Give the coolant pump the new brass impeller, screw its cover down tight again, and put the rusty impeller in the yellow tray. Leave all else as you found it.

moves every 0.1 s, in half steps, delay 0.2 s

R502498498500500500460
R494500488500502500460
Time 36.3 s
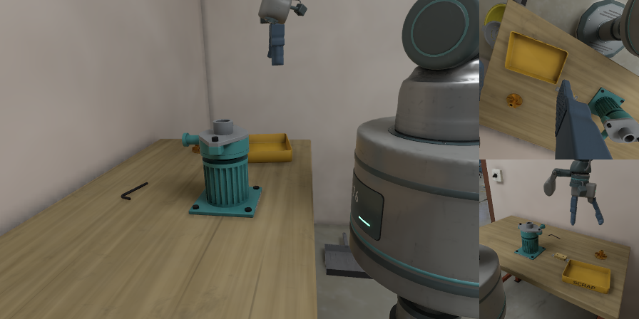C519 R525511484500600500501500400090e571399415

R484502470500502500460
R468506444500504500460
R453508424500506502461
R441512411500508502500
R437512406500510502500
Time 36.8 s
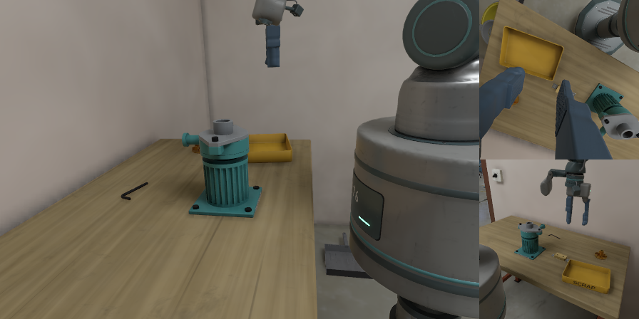C519 R519513474500600500498500400029e570398412

R438514402500510500500
R438514403500510500500
R436516403498508502500
R437520403498508502500
R440526406498508502500
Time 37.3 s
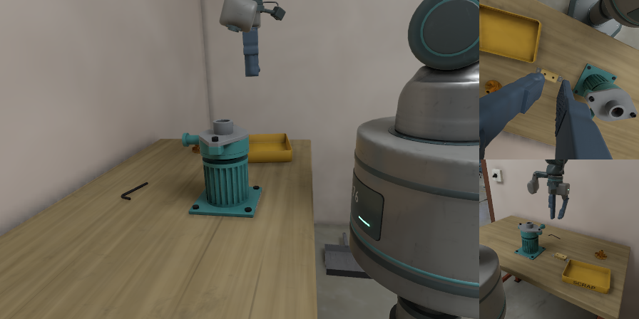C519 R503517451501600501490501401022e566398405

R441532408498510502500
R449534422498508502500
R463532443498506502500
R480522467
R493510485
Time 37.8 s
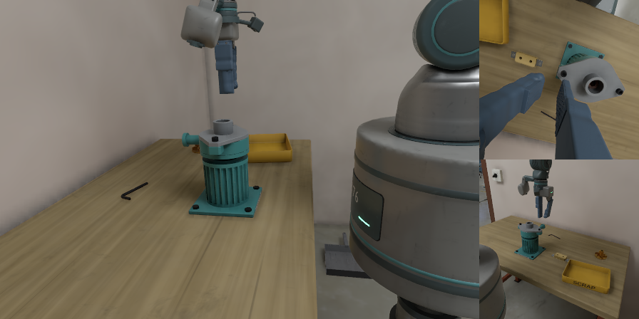C519 R489525431500600501483501401022e557400403

hold
hold
hold
hold
R502496500
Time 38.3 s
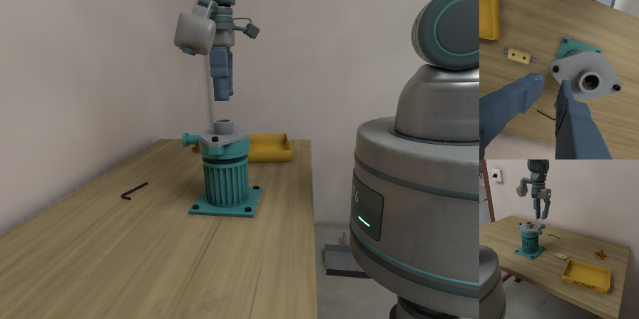C519 R488526429500600500482500402022e556400403

hold
R504496497
R504496497
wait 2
R502518500
R504540497500502500500
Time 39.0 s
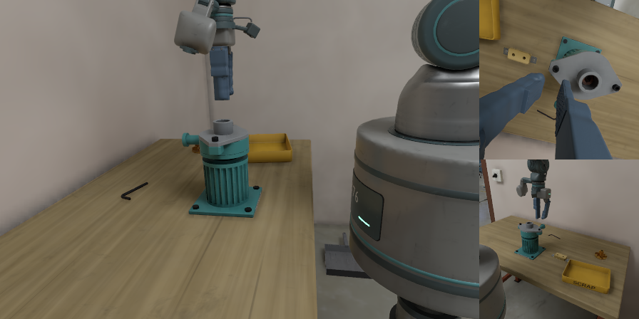C519 R488526429500600500482500402022e557400402

R504556497
R504556497
R502546500500500500500
R502534500
R502518500
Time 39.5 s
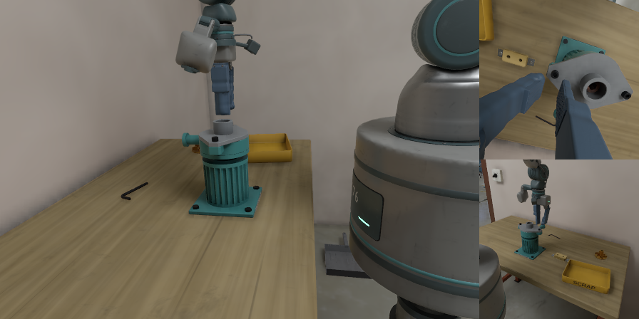C519 R489537429500600500482500402022e549404406

R504506497
hold
hold
hold
R505498513500484500500
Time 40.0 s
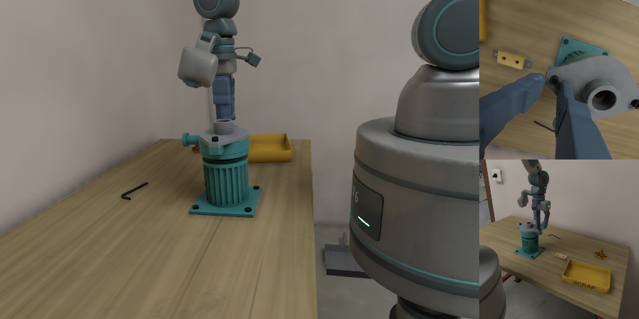C519 R489541429500600500482500402022e547404406

R511498524500468500500
R532498523500458500500
R552498519502462500500
R560498502502488498500
R534498489504518500500
